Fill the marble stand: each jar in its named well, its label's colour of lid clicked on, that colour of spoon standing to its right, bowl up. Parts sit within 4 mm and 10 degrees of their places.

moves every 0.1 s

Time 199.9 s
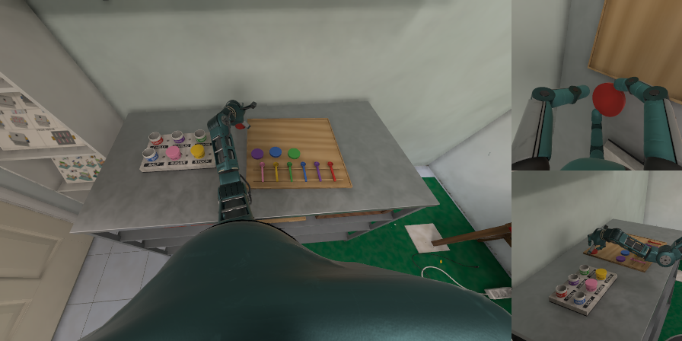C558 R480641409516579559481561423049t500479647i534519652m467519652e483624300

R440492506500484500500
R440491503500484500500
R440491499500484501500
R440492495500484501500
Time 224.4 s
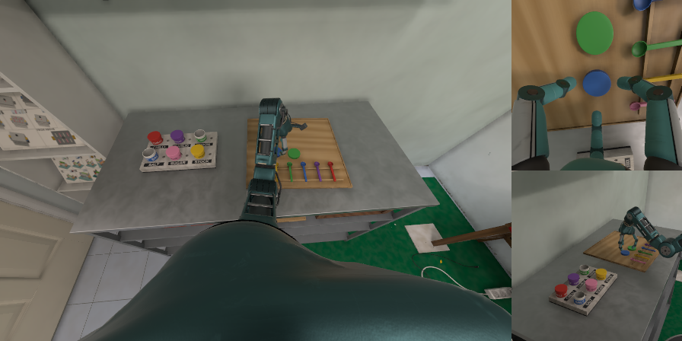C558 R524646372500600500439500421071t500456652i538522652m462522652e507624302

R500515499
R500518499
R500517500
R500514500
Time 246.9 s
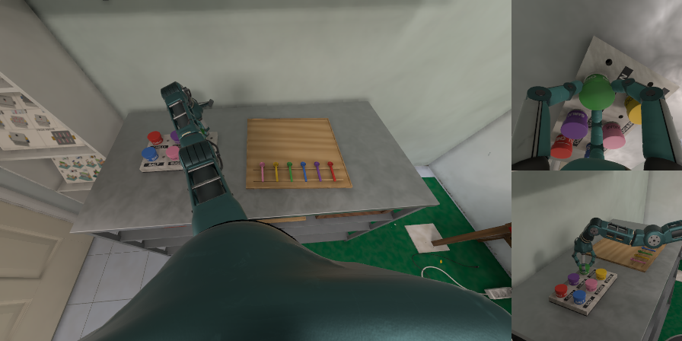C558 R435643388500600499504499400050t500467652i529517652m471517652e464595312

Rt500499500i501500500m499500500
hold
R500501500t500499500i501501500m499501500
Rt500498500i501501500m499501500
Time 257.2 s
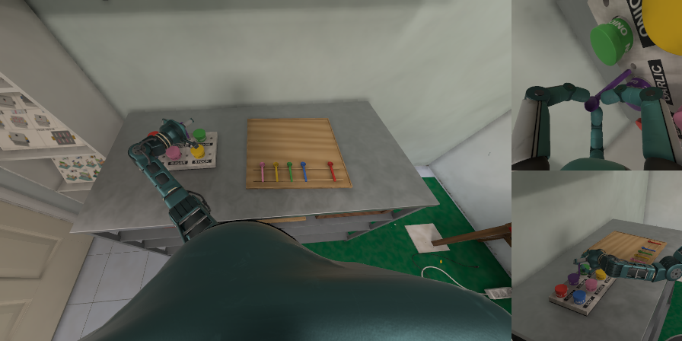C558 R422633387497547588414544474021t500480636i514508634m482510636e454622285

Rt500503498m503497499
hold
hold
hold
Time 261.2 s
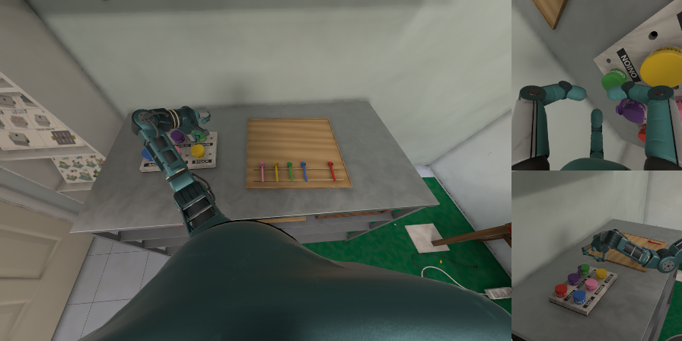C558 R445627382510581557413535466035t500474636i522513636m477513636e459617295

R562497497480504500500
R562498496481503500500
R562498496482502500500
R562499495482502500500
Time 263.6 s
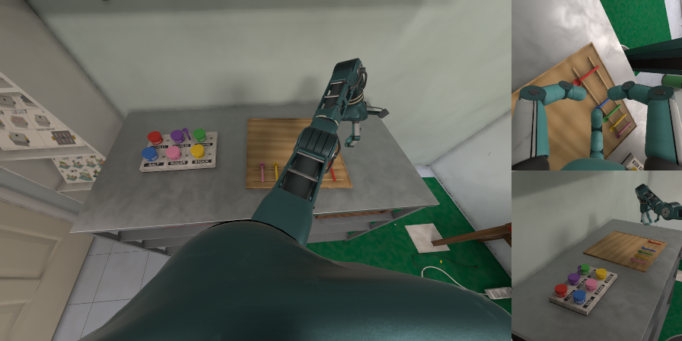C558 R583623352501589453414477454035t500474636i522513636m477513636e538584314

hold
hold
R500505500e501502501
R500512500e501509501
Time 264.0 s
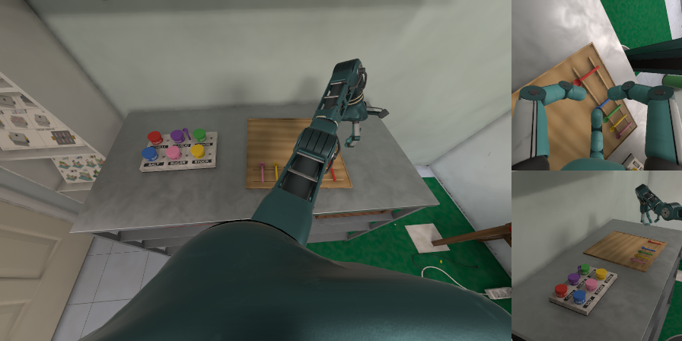C558 R583623352501589454414477454035t500474636i522513636m477513636e538584314

R499520500e501516501
R499524500e500519501
R500521500e500516501
R500516500e501513501
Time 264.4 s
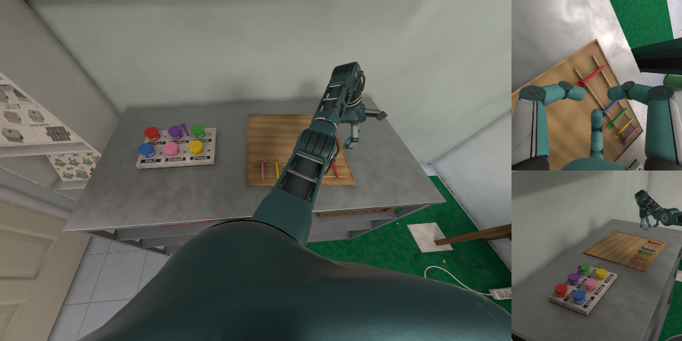C558 R583625352501588453414477454035t500474636i522513636m477513636e537586314

R500514500500500500500e500512501
R500515500e500513501
R500516500e500514501
R500517500e500515501
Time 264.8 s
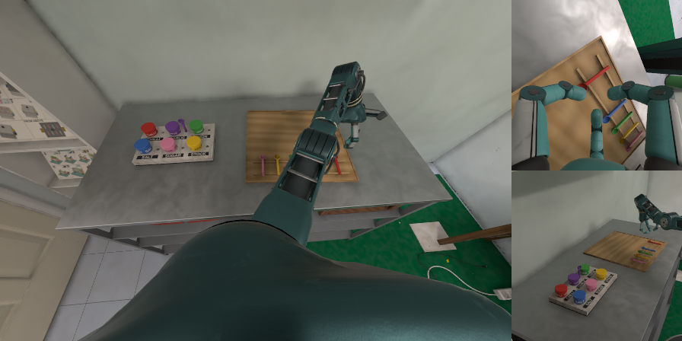C558 R583625352501588453414477454035t500474636i522513636m477513636e537585314

R500517500e500515501
R500517500e500515501
R500516500e500515501
R500513500e500514501
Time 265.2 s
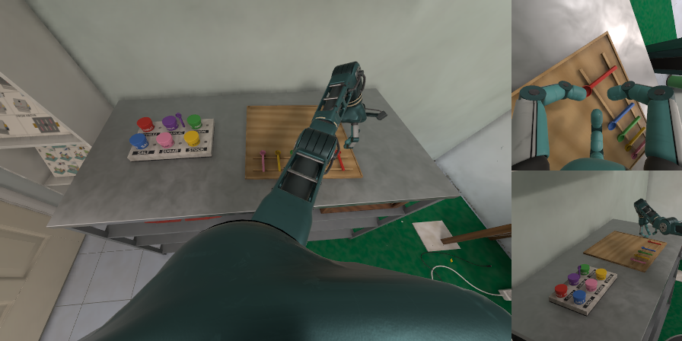C558 R583625352501588453414477454035t500474636i522513636m477513636e537585314

R500507500e501508501
Re501502501
hold
hold
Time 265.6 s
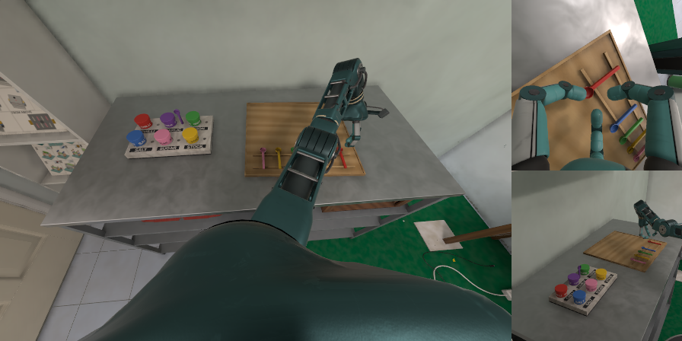C558 R583623352501588453414477454035t500474636i522513636m477513636e538584314

hold
R500508496
R501514493499500501500
R501517494
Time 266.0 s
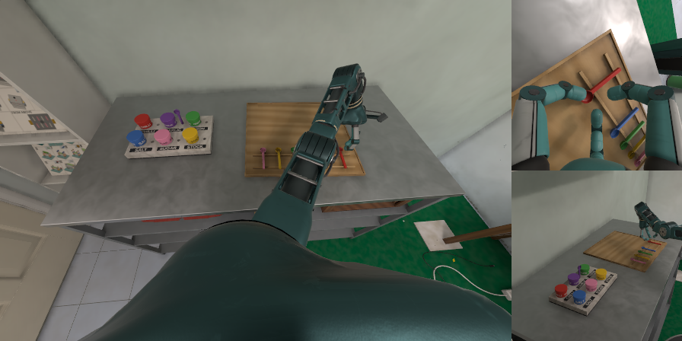C558 R583626351500588453414476454035t500474636i522513636m477513636e538587313

R501516498
R500515500
R500511500t500503500i498499500m502499500
R500507500t500508500i493496500m507496500
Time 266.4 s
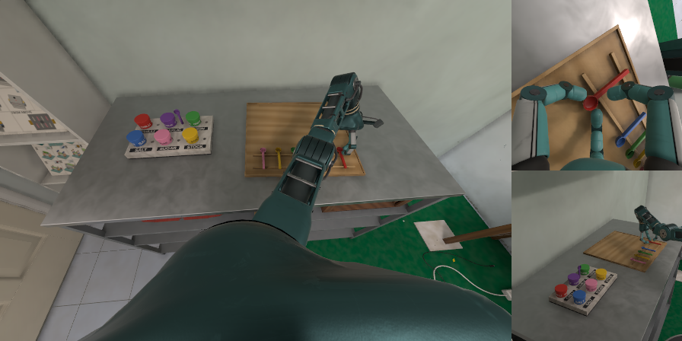C558 R583632350500588452414475454033t500476636i522512636m478513636e538590313

R500504500t500511500i490494500m510494500
Rt500501500i498499499m502499499
R500502500t500500498i499499497m503498496
hold
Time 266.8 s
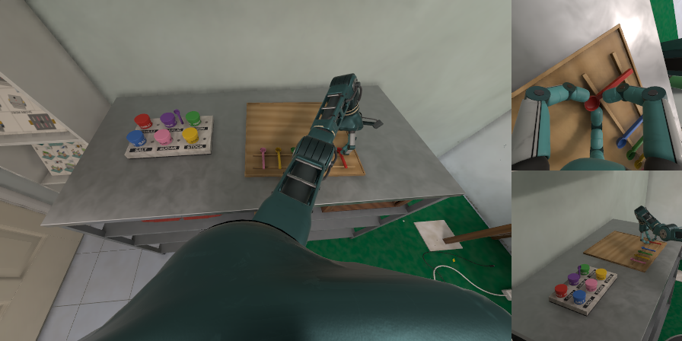C558 R583632350500588453414475454024t500479636i516509635m482511635e538590313

Rt500504498i497498499m505497498
Rm503498500
hold
hold
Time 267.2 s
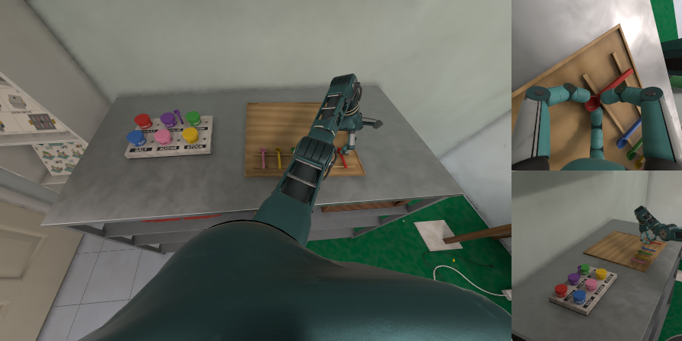C558 R583632350500588453414475454021t500480636i513508634m482511636e538590313

Rm504497498
hold
hold
R497488502501501500500
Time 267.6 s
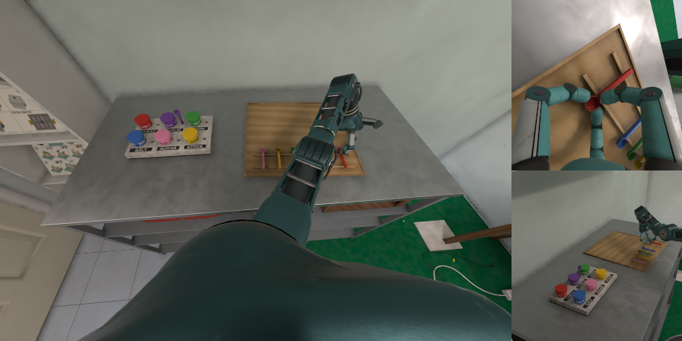C558 R583632350500588453414475455021t500480636i513508634m482511636e537590313

R491476506503502499500
R475474517504504498500
R459479526505505497500
R451482530506504497500
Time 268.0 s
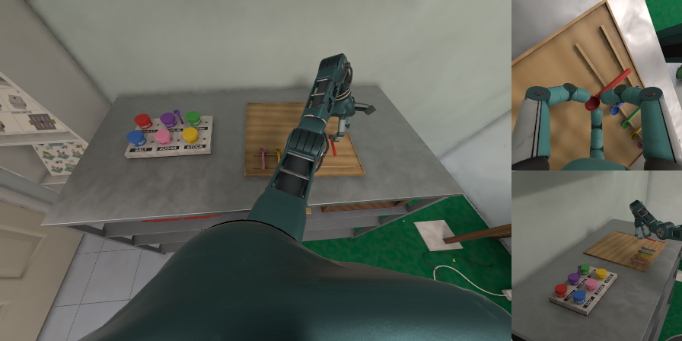C558 R570621359500591459411482458021t500480636i513508634m482510636e532587316

R449485530507503497500
R449486529507503497500
R449487528508503497500
R447487526509502497500
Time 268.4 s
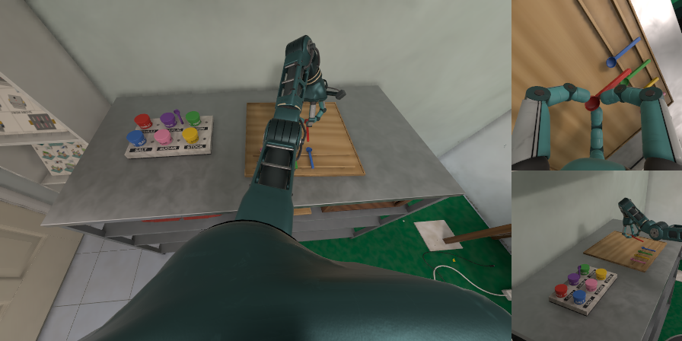C558 R547614372503595470409491460021t500480636i513508634m482510636e518583322

R447487525509502498500
R446488524509502498500
R446488523510502497500
R445487521511501497500
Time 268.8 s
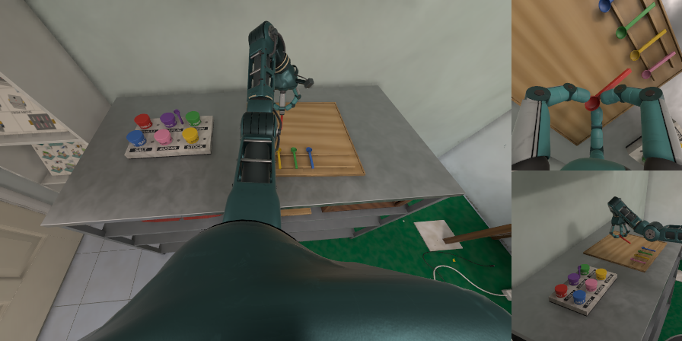C558 R523608383507599485407501462021t500480636i513508634m482510636e503580324

R444487520512501497500
R444488519513501497500
R444488517514500498500
R444488515515500498500
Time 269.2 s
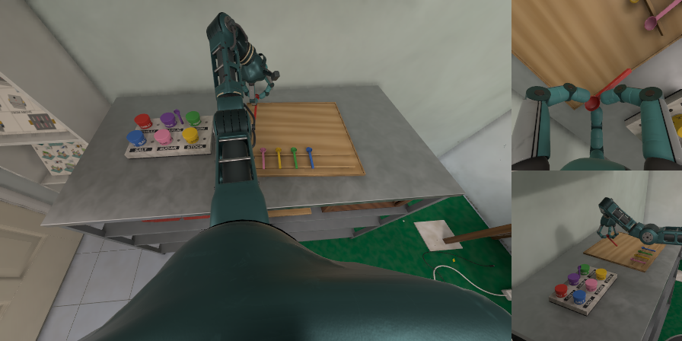C558 R499602391511599505407512464021t500480636i513508634m482510636e487578324

R443488514515500498500
R442488512515499498500
R442488510516499499500
R442488509518499500500
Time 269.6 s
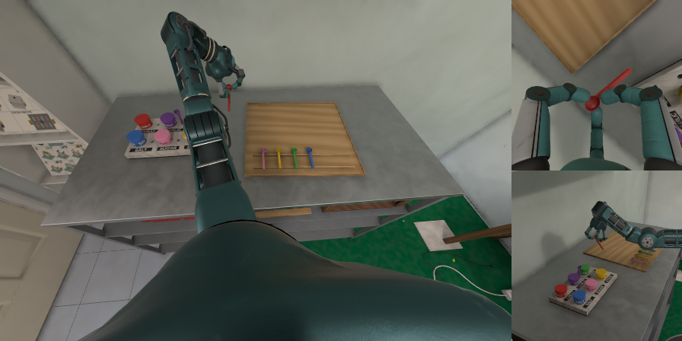C558 R473596397513595529408523468021t500480636i513508634m482510636e471577320

R442488508518498500500
R442489505518497500500
R442490503519496501500
R441491500519496502500
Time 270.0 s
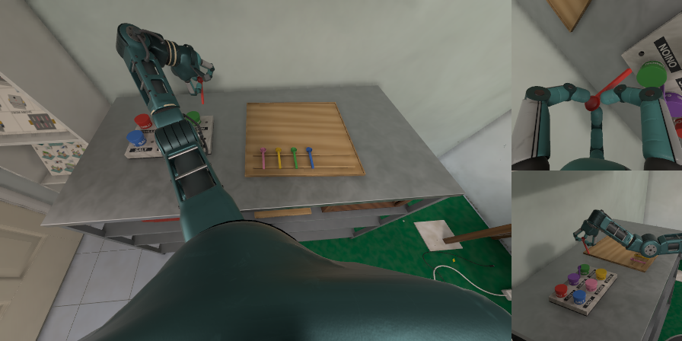C558 R447591400510583555409530472021t500480636i513508634m482510636e457579313

R441491497519496502500
R441494493518495502500
R442498490517494502500
R443502485516493502500
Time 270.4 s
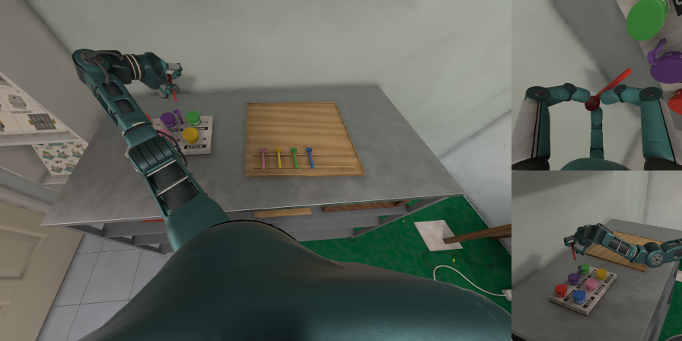C558 R421588397503565576410535473021t500480636i513508634m482510636e445582304

R444507481515493502500
R449517478514494500500
R456527476512494498500
R470534481509494498500
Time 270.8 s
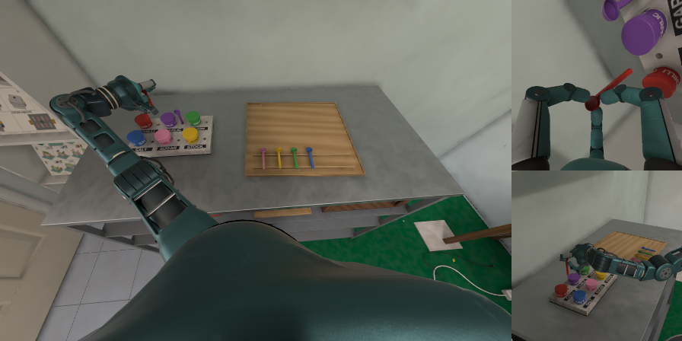C558 R399596387495549587413541472021t500480636i513508634m482510636e437590293

R484536489506495498500
R494531495504497498500
R498524498
R499514500
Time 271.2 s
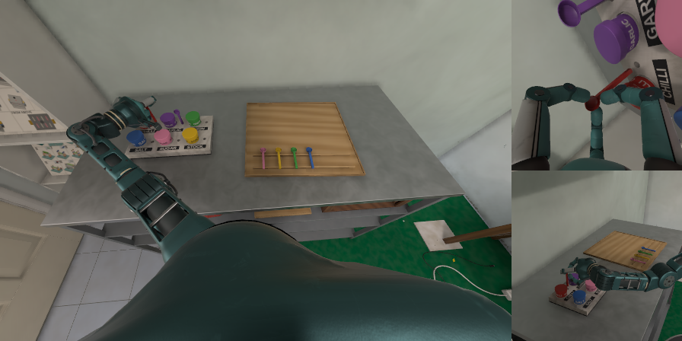C558 R396608385493545589415544471021t500480636i513508634m482510636e437599288

R500505500
hold
hold
R501505501
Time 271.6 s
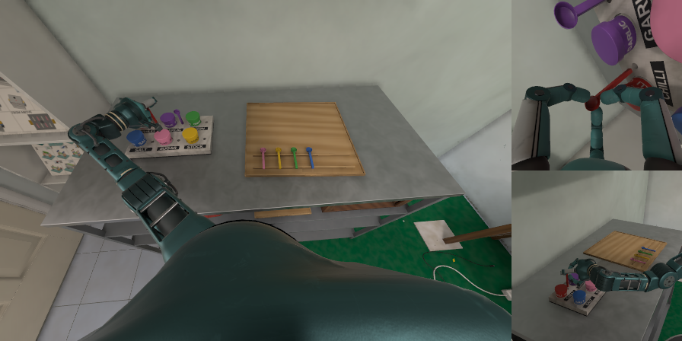C558 R396608385493545589415544471021t500480636i513508634m482510636e437599288

R500509502
R500509502
R499505501
R499505501
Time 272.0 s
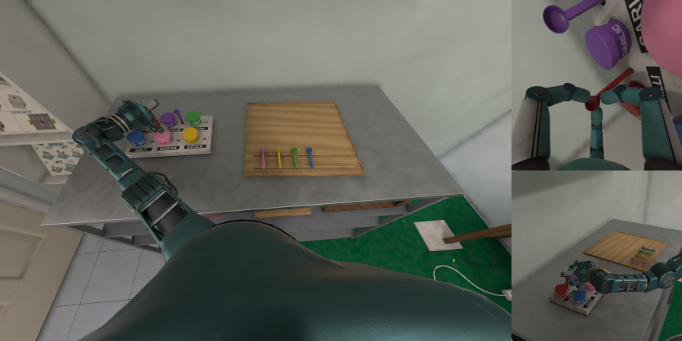C558 R396611386493545589415544471021t500480636i513508634m482510636e437599288

R499504501
hold
R500502500
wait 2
R500505500499500499500
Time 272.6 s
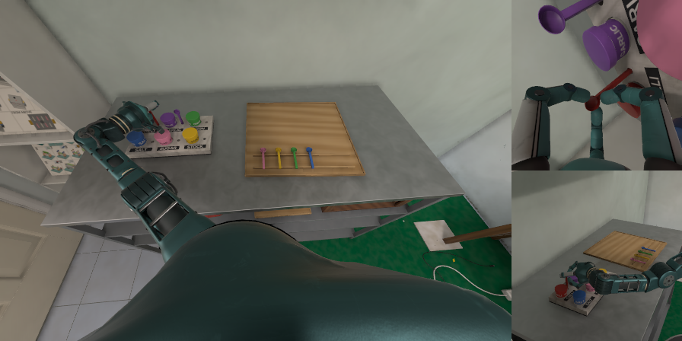C558 R396612386493545589415544471021t500480636i513508634m482510636e437598289

R500510500
R500511501499500499500
R500511501498501499500t500502499m503497498
Rt500501500m501499500
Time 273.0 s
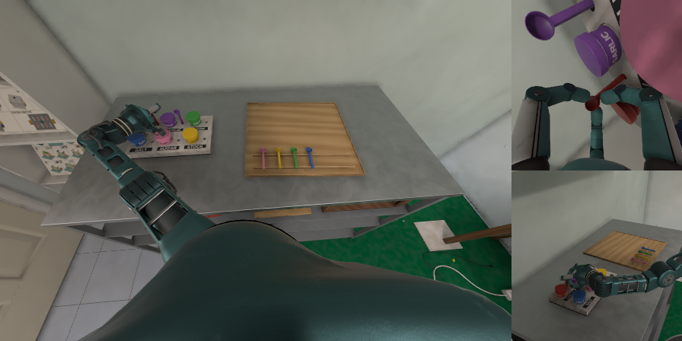C558 R396616386495547588416545471021t500480636i513508634m482510636e436596289

R500502500t500499500m499500500
Rt500499500i501501500m499501500
Rt500498499i502501500m498501499
Rt500497499i503502500m498501499
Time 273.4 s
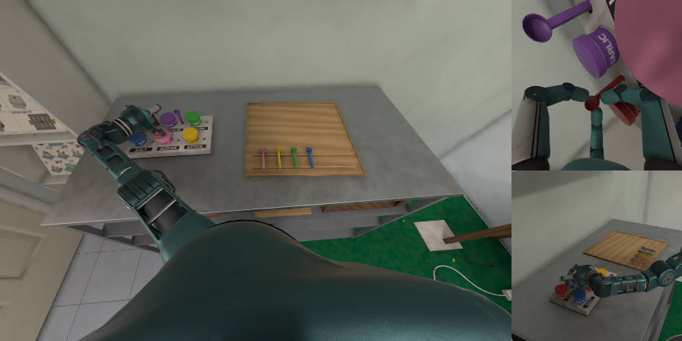C558 R396616386495547588415545471024t500478636i514508634m480511637e436596289

Rt500496500i504502500m497502500
Ri505503501m498501500
Ri505503501
Ri504502501
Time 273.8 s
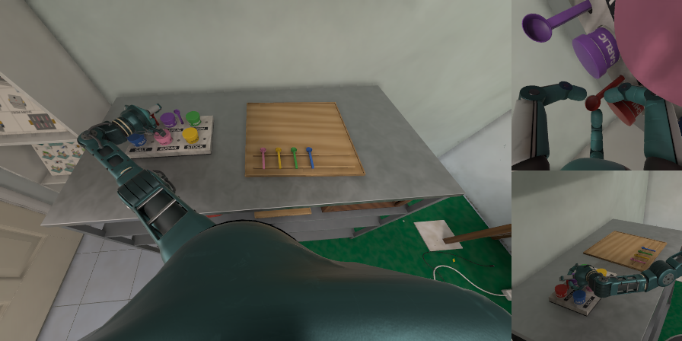C558 R396616386495547588415545471032t500475636i519511635m478513636e436596289

Ri503502501
hold
hold
Ri500500501
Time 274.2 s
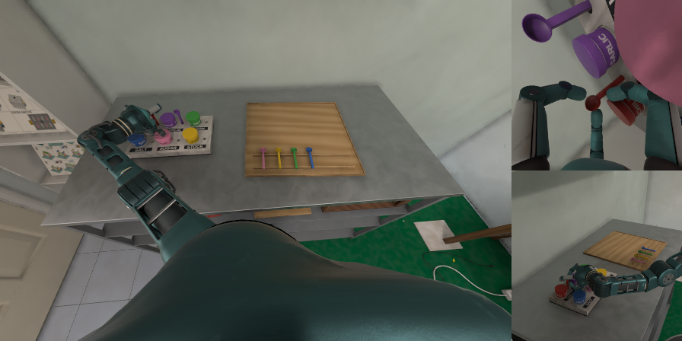C558 R396616386495547588415545471034t500474636i522513636m478513636e436596289

Ri500500501
hold
hold
hold
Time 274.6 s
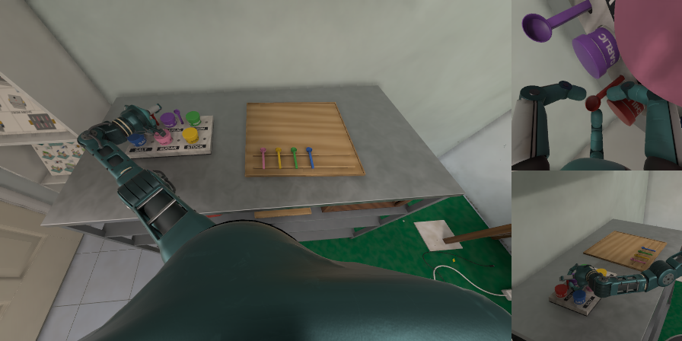C558 R396616386495547588415545471034t500474636i522513637m478513636e436596289

R500497496
R500492491
R500489489
R501490490
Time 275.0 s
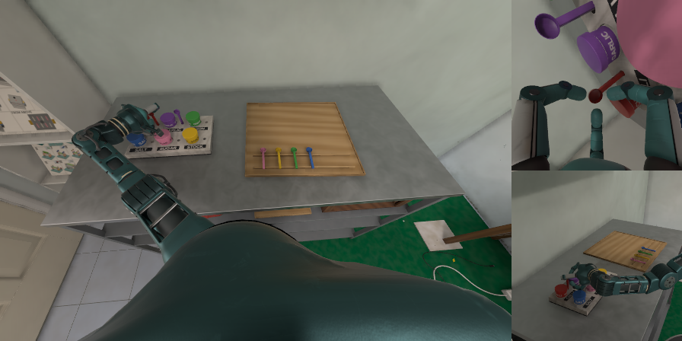C558 R396613383495547588416545471034t500474636i522513637m478513636e437600287

R501495494
R501500498
hold
hold
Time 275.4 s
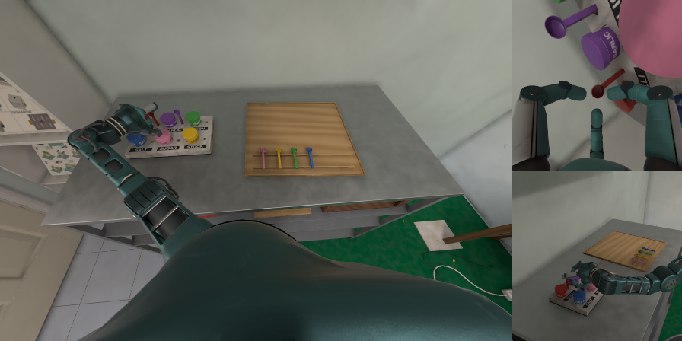C558 R397612381495547588416545471034t500474636i522513637m478513636e437602286

R500500500
R500497500e500497500
R500491500e500491500
R500485500e500484500
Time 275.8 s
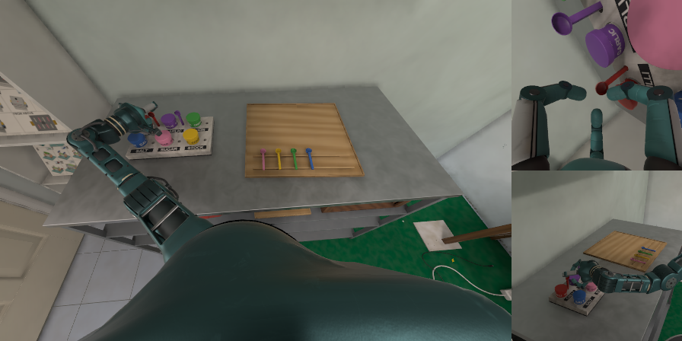C558 R397611381495547588416545471034t500474636i522513637m478513636e437603286

R500480500e500480500
R500477500e500479500
R500479500e500480500
R500482500e500481500
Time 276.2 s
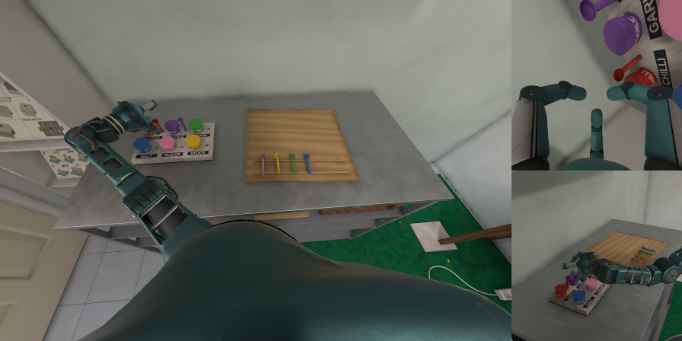C558 R397609381495547588416545471034t500474636i522513637m478513636e437602286

R500484500e500481500
R500483500e500480500
R500482500e500480500
R500482500e500481500
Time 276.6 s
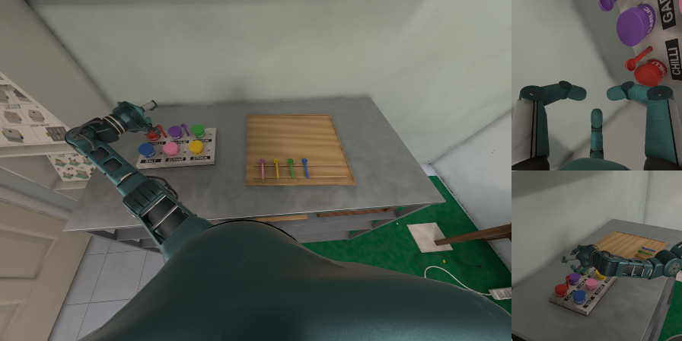C558 R397609381495547588416545471034t500474636i522513637m478513636e437602286

R500484500e500482500
R500484500e500482500
R500483500e500481500
R500482500e500480500
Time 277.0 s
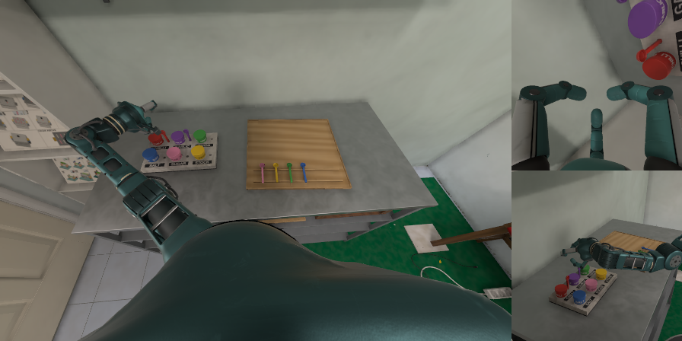C558 R397610381495547588416545471034t500474636i522513637m478513636e437602286

R500482500e500480500
R500482500e500481500
R500484500e500482500
R500490500e501483500
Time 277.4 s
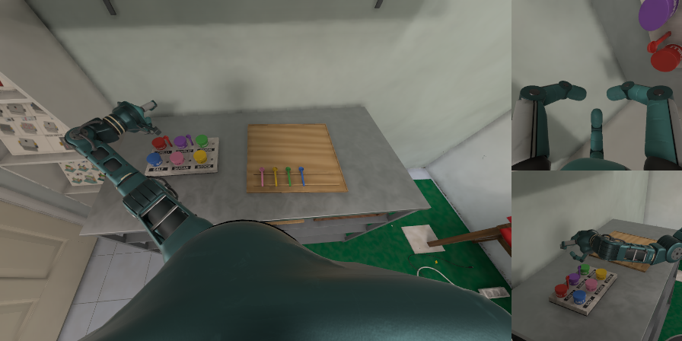C558 R397610381495547588415545471034t500474636i522513637m478513636e437602286

R500497500
hold
hold
hold
hold
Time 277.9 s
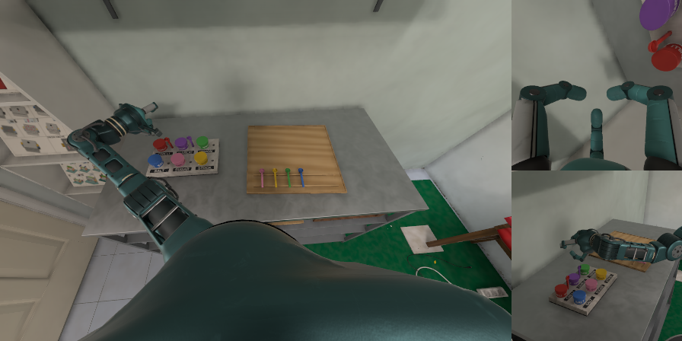C558 R397611381495547588416545471034t500474636i522513637m478513636e437602286

R514504499496501500500i501501500
R530509498492503500500
R545514496488505500500t500499500
R554516494485505500500
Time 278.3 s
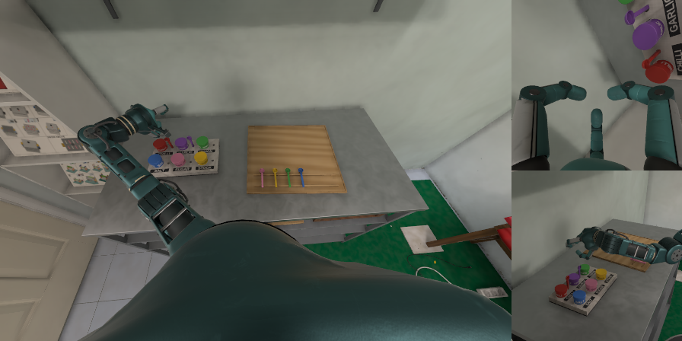C558 R408615380498557582414542469035t500474636i523513637m478513636e443609287

R558517493483505499500
R559517493483505499500
R559517493484504500500
R559517492484503500500
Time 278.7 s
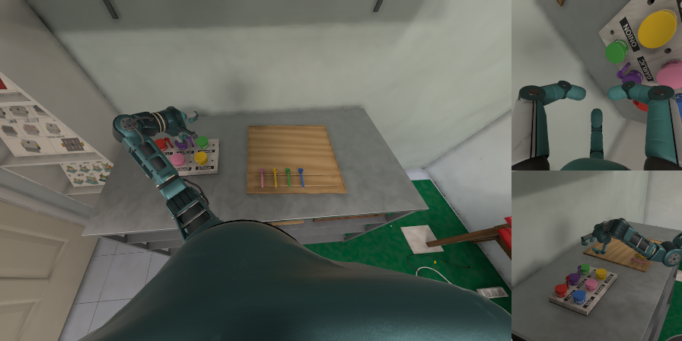C558 R434622376503575566412534465036t500473636i523513637m478513636e455619290

R559516492484503500500
R558516492484503500500
R558516491484503500500
R558516491484503500500
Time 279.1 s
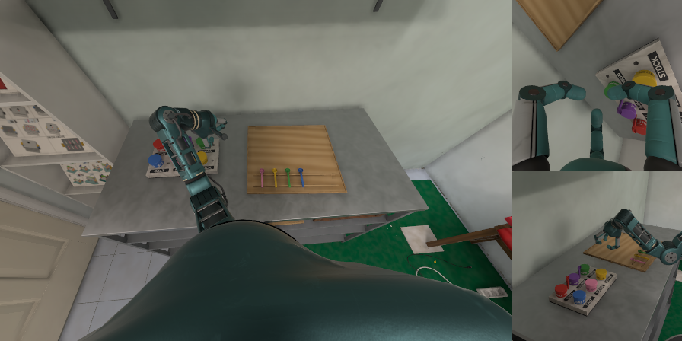C558 R460630372505589545411524462036t500473636i523513637m478513636e468624294

R558516491485503500500
R559516490485502501500
R559516490485502501500
R558516490485502501500
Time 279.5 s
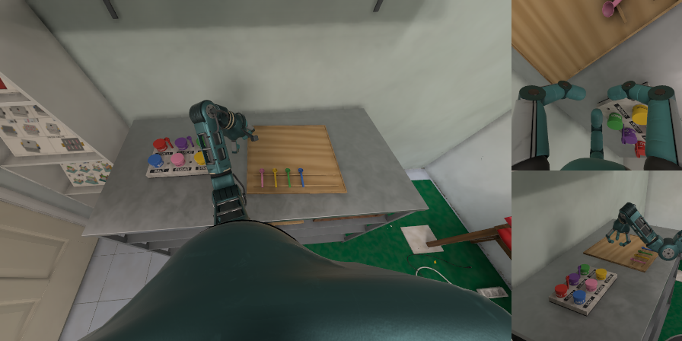C558 R486637367504597524409514460036t500473636i523513637m478513636e482626298

R558516489485502501500
R558515488485502501500
R558515488485502501500
R558515488485502502500
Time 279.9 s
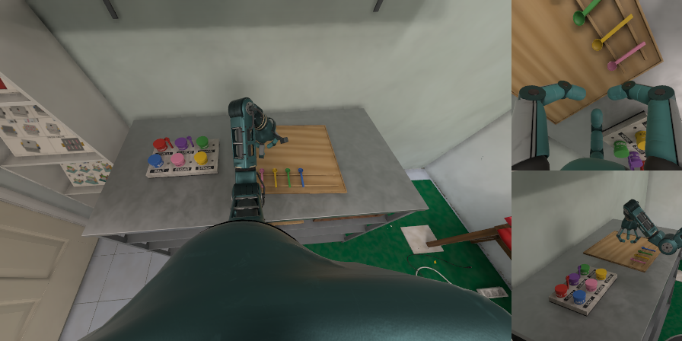C558 R512644361503600500408503460036t500473636i523513637m478513636e497625301

R558515487485503502500
R558515486484503502500
R557515485484502503500
R555515485484502503500
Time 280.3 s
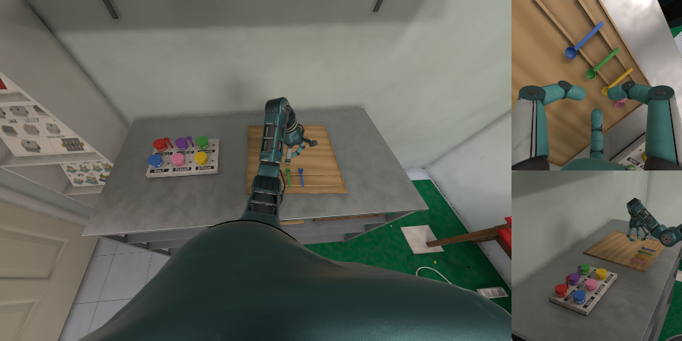C558 R538650355498597476407489465036t500473636i523513637m478513636e511621304

R549515488484502503500
R538516490485502504500
R522518494490501502500
R507519497495500501500
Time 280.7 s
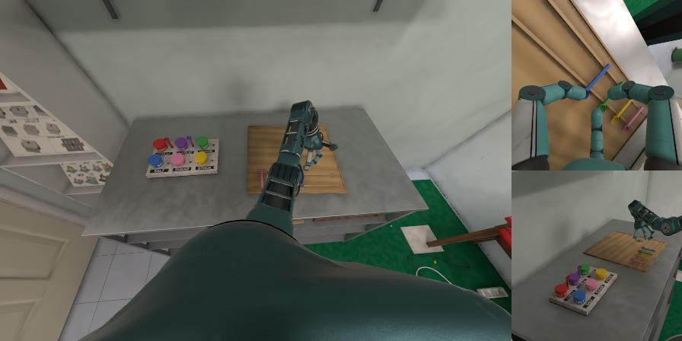C558 R554657350492589455407477471036t500473636i523513637m478513636e521611308

R500512499498500500500
hold
hold
hold
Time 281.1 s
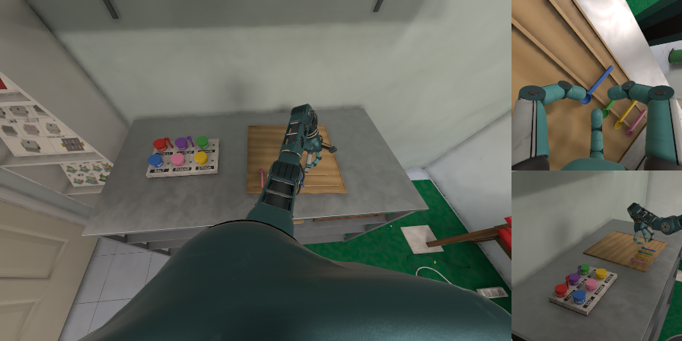C558 R555659349491588454407476472036t500473636i523513637m478513636e522611309

R497510502
R494518503
R495519502
R498516501
